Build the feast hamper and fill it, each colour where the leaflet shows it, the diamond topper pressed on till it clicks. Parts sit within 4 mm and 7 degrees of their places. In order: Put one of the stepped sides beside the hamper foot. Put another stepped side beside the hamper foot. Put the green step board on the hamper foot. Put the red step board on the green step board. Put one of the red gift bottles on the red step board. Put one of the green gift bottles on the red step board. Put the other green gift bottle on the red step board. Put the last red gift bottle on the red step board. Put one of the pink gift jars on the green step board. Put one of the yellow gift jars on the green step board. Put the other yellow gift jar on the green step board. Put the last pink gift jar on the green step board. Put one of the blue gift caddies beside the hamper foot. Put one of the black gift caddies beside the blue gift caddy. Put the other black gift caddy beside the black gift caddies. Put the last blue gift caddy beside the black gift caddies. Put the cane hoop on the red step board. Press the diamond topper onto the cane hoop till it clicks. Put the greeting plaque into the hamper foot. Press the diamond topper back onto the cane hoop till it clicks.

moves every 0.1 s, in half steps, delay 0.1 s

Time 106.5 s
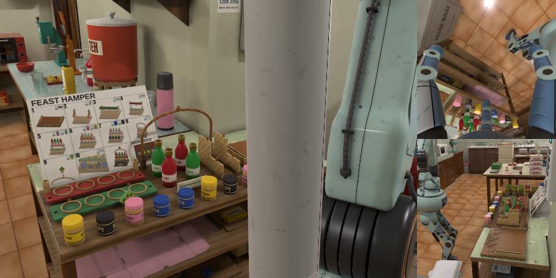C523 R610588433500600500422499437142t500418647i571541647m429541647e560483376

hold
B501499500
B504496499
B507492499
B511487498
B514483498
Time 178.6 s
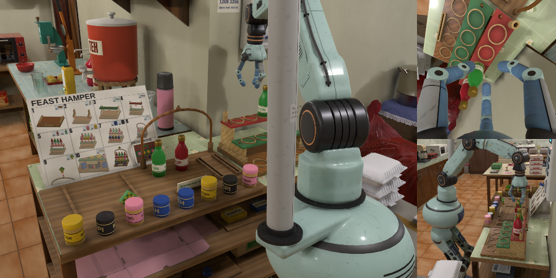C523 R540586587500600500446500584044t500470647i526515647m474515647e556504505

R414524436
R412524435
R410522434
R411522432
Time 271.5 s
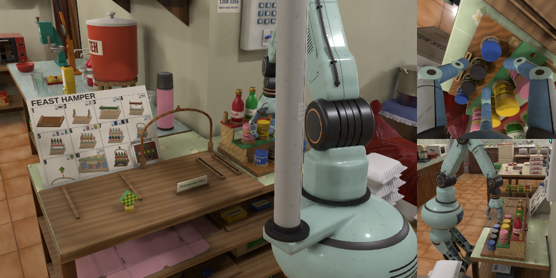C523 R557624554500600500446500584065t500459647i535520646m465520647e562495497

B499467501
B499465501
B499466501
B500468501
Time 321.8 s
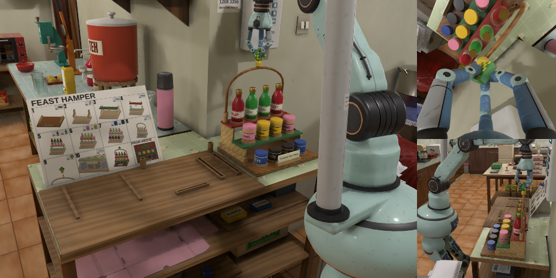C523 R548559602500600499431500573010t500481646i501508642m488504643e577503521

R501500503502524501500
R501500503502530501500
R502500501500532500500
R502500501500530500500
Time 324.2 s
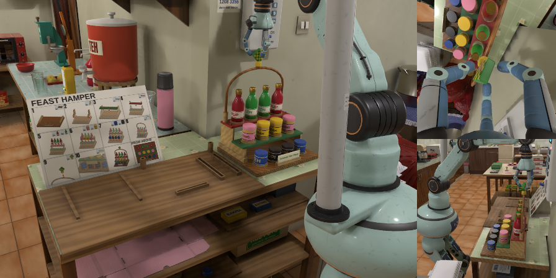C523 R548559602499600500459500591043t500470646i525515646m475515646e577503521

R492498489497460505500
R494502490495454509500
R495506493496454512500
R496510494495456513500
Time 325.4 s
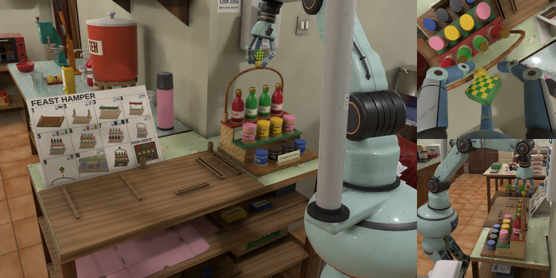C523 R547568600482598488412489546044t500470646i525515646m474515646e581504523

R502512501
R500508500
hold
hold
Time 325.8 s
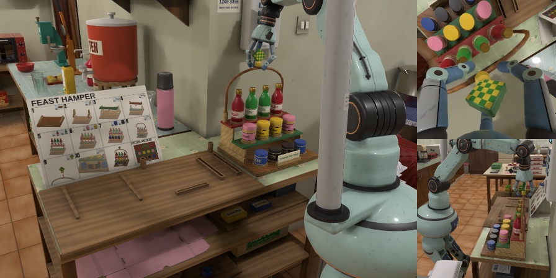C523 R547571600481598488412489546044t500470646i525515646m474515646e581504523

hold
R500502500
R500504500
R500506500
hold
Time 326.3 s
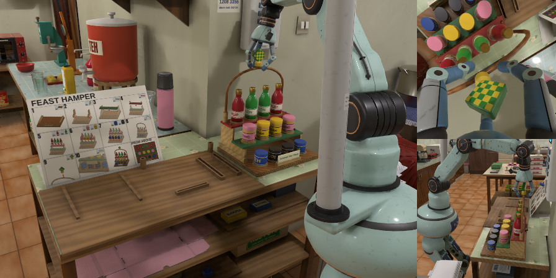C523 R547571600482598488412489546044t500470646i525515646m474515646e581504523

R500502500
hold
Ri501501501
hold
Rt500510500m508495500
Rt500512501m507496502
Rt500513500m507496501
Rm508495500
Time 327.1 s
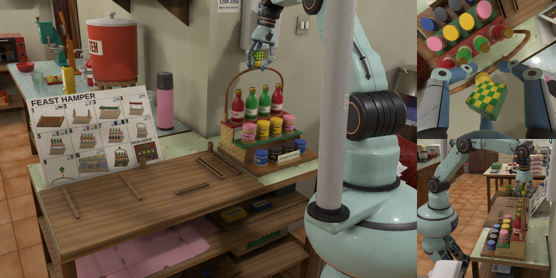C523 R547571600481598488412489546036t500477647i526516647m478513647e581504523

Rm507496499
Rt500503499
Rt500504499m508495497
Rt500506498m511493495
Rt500507498m513491493
Rt500508498m514490492
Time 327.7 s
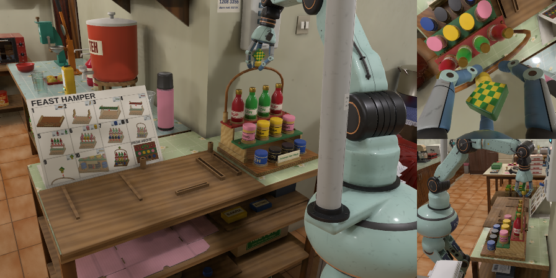C523 R547572600481597488412489546027t500484647i527516647m485510648e581504523

Rt500508497m513488492
R500502500500500500500t500508496m512487492
hold
hold
R498502499503500495500
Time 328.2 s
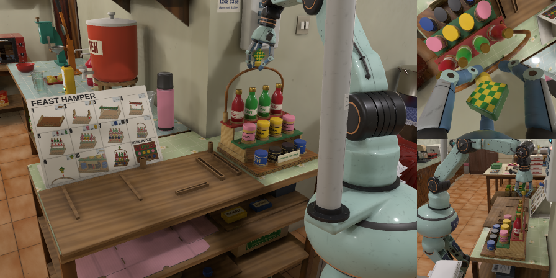C523 R547572600481597488412488546026t500484647i527516647m486510647e581504524

R498502499505500491500
R497504501507500490500t500501499m500498499
R497506501508500488500t500502499m501496499
Rt500504498m502495498
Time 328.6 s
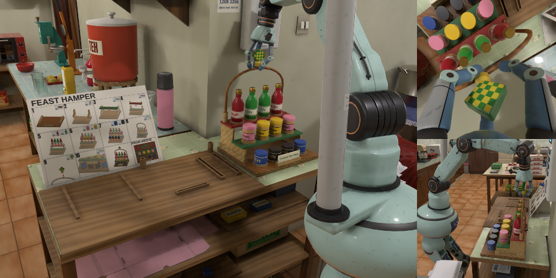C523 R547571600484598490412490546028t500483647i527516646m486509647e580504522

Rt500506497m504493496
Rt500508496m506492494
Rt500510495m508491494
hold
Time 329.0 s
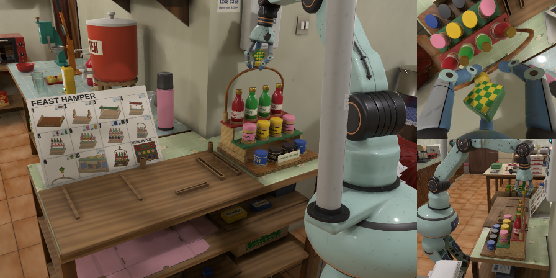C523 R547571600487599492411492546028t500483647i527516645m484509647e580503522

R500508500505502491500
R500508500506502488500
R497508501509500487500
R497508501509500487500t500503500m504497499
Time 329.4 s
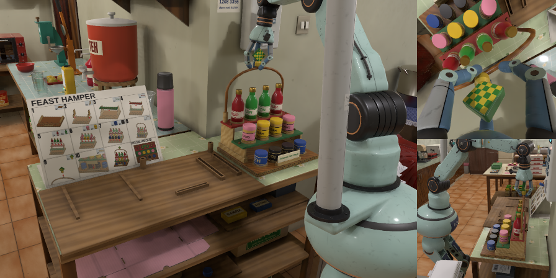C523 R547571600489599493411493546028t500483647i527516645m484509647e579503521

Rt500502501m506497499
R501512503504500493500m507496499
Rm508494497
Rt500503499m508492496
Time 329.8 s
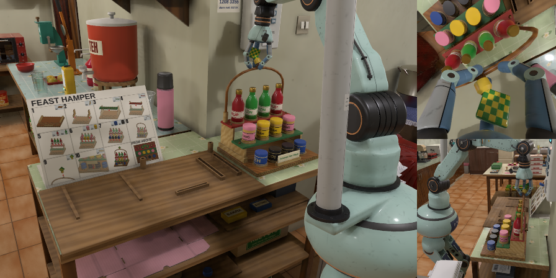C523 R547571600493600497411496545026t500484648i526515645m486509648e578502520

Rt500503498m507491495
R502514501
hold
R502514501
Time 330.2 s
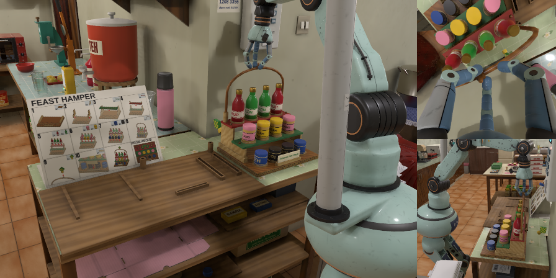C523 R547571600494600497411496545025t500484648i526514645m487508647e578502519

R503514499502502496500
R503514499504502497500
R504514500
R505514498
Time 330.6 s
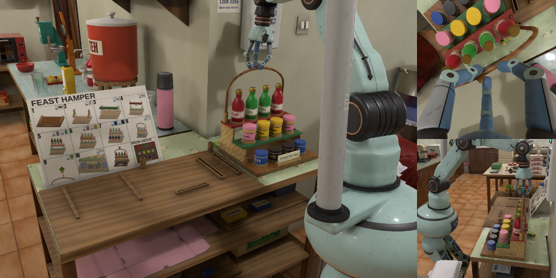C523 R547571599494600498411495546025t500483647i526514645m487508647e578501518

R503514499503500499500
R503514499
R505514498
R503514499502500496500
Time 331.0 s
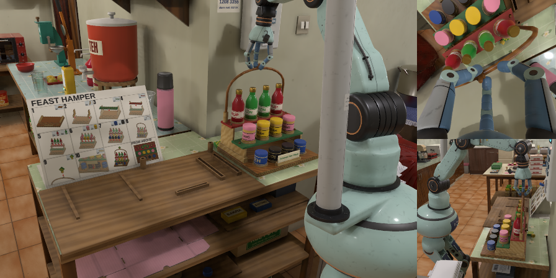C523 R547571599492600499411493546025t500484647i526514645m487508647e579499517

R502514501t500501499m499499499
Rt500502498m499499498
Rt500503498m498498497
Rt500503498m500496497
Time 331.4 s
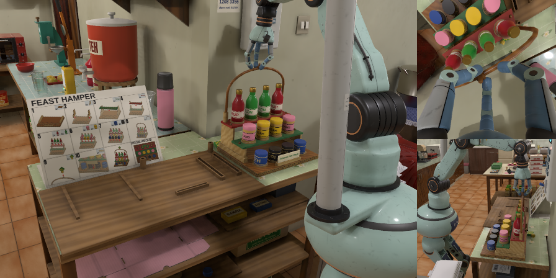C523 R548571598492600499411493545026t500484646i525515645m485510647e579499517

Rt500503499m502494497
Rt500502500m505492498
hold
R500514504
R499514506500500496500
R499514506498500495500t500499500m503499500
R499514506m504499500
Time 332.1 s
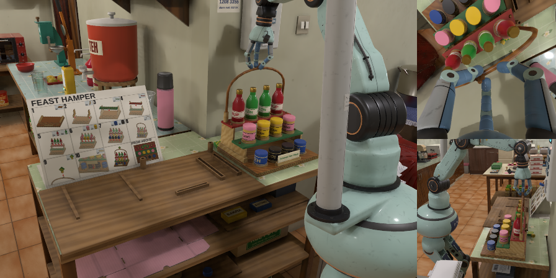C523 R547571599493600499411494545024t500485646i525514645m485508646e579499517

R499514506497502496500t500499501m506498500
R499514506m506497499
R500514504500500496500m505495498
Rt500502499m503494497
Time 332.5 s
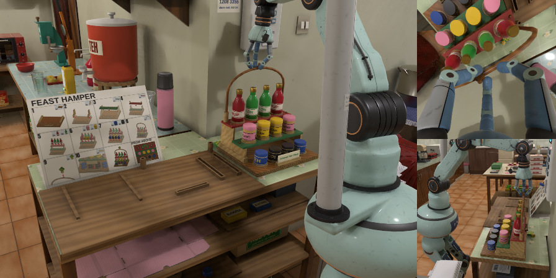C523 R547571599493600498411495546024t500483647i525514645m489509648e578501519

hold
hold
R501508503t500501500i501501502m497500501
R501504503t500499500i501500500m499501500
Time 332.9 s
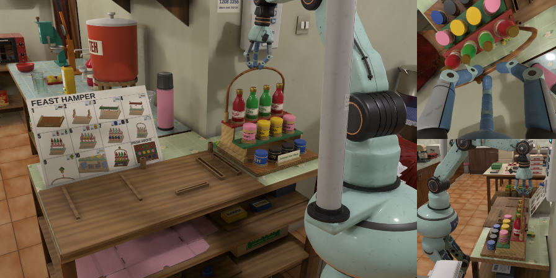C523 R547571599494600498411496545020t500484647i524513644m491507646e578501519

R501500503t500498500i502501500m499501500
R502498501t500495500i504502500m497502500
R500498500t500488500i508505501m489505500
R500496500i510506502m483507500
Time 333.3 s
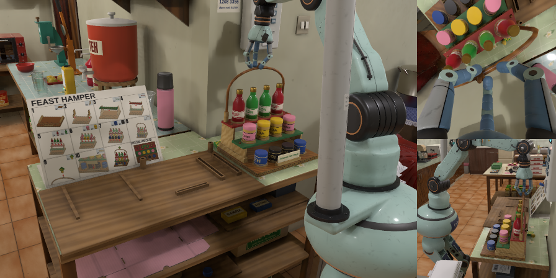C523 R547571600495600498411497546025t500482647i525514644m490509646e578501519

R500486500i506504501m487505500
R500470500i500501501m494502500
R493454496t500500499i495498500
R482444491501502498500i493496500
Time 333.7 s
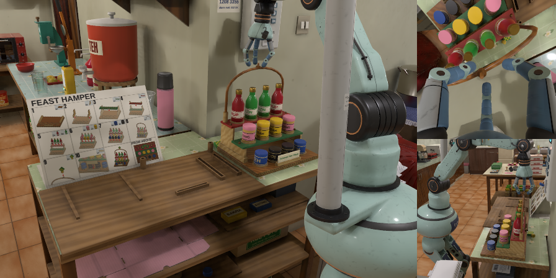C523 R547567600495600498411497546048t500471647i533519646m475515646e578501519

R458450476503504495500i493496500
R435462465505504494500
R419480456507506490500
R413494455509508487500
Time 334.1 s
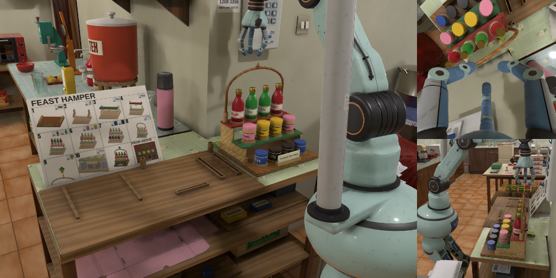C523 R539557595498600500412498547041t500472646i526515646m475514646e574500515

R413502455511508488500
R413502455511508488500
R415502455512510486500
R413508455512510486500
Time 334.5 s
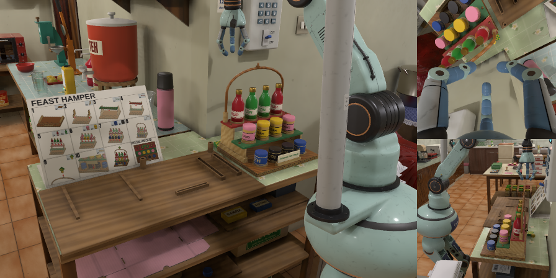C523 R520556586509599508415503553041t500472646i524514646m475514646e565500510

R414522461509508487500
R420538472509508487500
R437560491511510488500
R453580505512510486500
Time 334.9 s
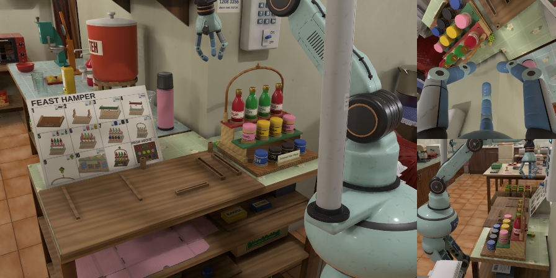C523 R502560578520597515420508559041t500472646i524514646m475514646e552507509

R472588519512508486500
R484592528512508486500
R490592533511508488500
R493590532509506491500
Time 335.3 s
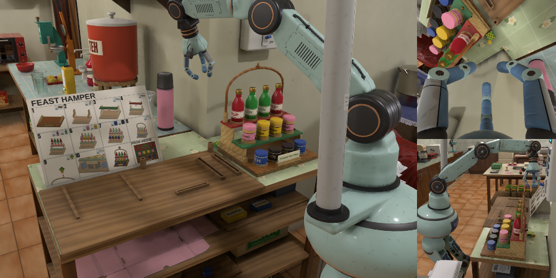C523 R495578581532592521425511565041t500472646i524514646m475514646e542520512

R497588532506504492500
R504586536505502496500
R514586539
R525582540
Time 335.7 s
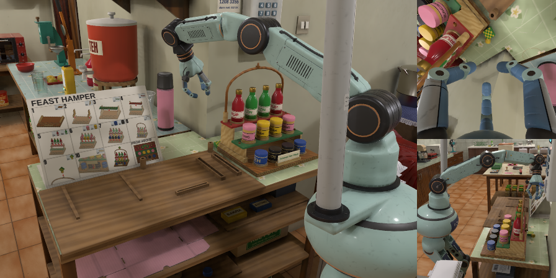C523 R495598589539589524428513569041t500472646i524514646m475514646e536534517

R534578540
R539578542
R543574540
R547572535
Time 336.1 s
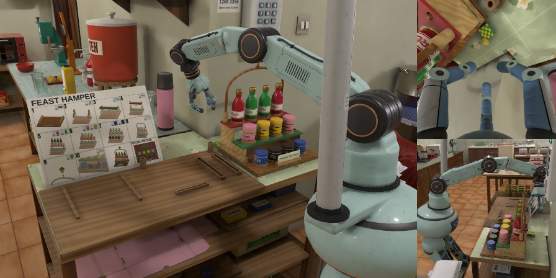C523 R502615598539589524428512569041t500472646i524514646m475514646e538541523

R547572531
R543570526
R531562518
R519550512
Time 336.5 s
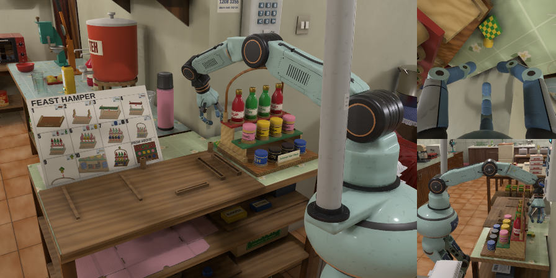C523 R512631605539589524428512569041t500472646i524514646m475514646e542545528

R512540508
R509534505
R505518503
hold
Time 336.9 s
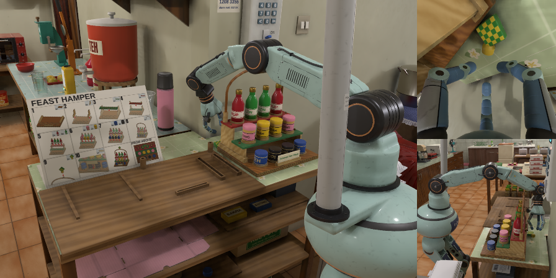C523 R515641606538589524428512569041t500472646i524514646m475514646e542550530

hold
hold
R504506497502504501500
R507514495504508502500
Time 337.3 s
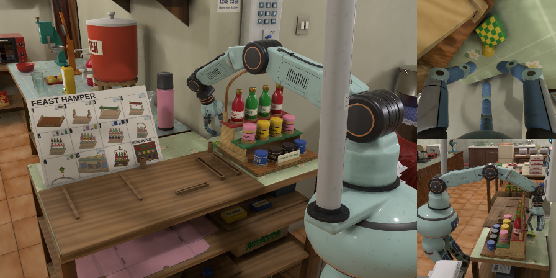C523 R515641607538589524429512569041t500472646i524514646m475514646e542550531

R507516495503510504500
R507516495503508504500
R507520495
R505522498500502500500
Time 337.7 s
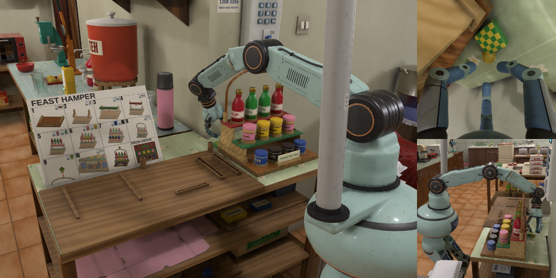C523 R517645605538589524433509573041t500472646i524514646m475514646e543549531

R504522497
R502518496
R499514497
R499512497
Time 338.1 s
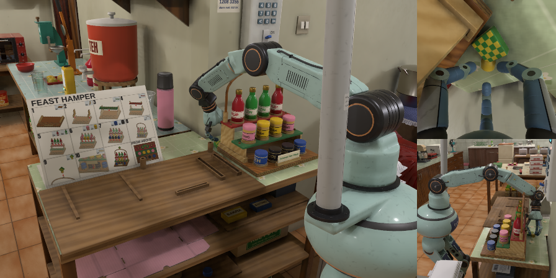C523 R518649605538589524433509574041t500472646i524514646m475514646e543551531

R500508500
hold
hold
hold
Rt500511500i491495500m510494500
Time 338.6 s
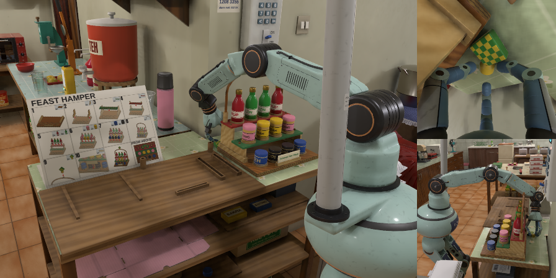C523 R518651605538589524433509574041t500472646i524514646m475514646e542553531

R500502500
R500504500t500511500i490494500m510494500
R500504500t500501499i497498498m502499498
Rt500503497i494495496m504498497
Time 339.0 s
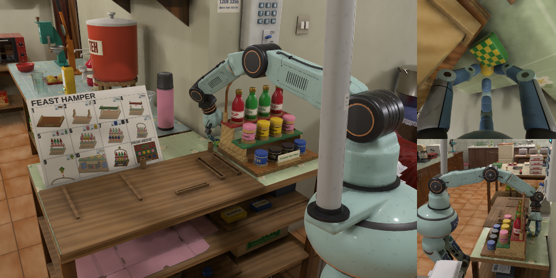C523 R518651605538589524433509574023t500481647i518512647m485509647e542553531

Rt500506496i491493494m506496495
Ri493493496
Rt500508497i493492496m505497498
hold
